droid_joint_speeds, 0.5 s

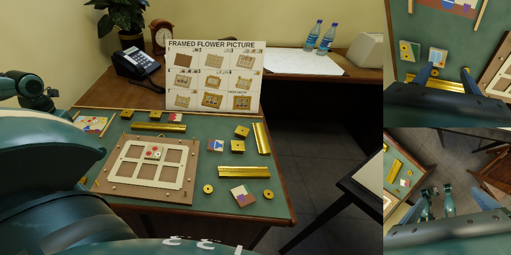R joints 116 50 -93 117 -67 97 -112, 373 -185 1047, 0 0 -100, 0 -100 0, 110. L joints 75 122 -97 103 93 -69 12, 164 618 837, -1 1 -100, 53 -85 -1, 66. Torso joints 340. Base. Head 37 43. Camera 95 50 1273, 58 44 -68, 61 -80 0

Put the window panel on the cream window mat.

[0.00, 0.00, 0.00, 0.00, 0.00, 0.00, 0.00, 0.00, 0.01, -0.02, -0.14, -0.16, 0.04, 0.12, -0.16, 0.40, 0.000, 0.000, 0.000, 0.000, 0.00, 0.00]
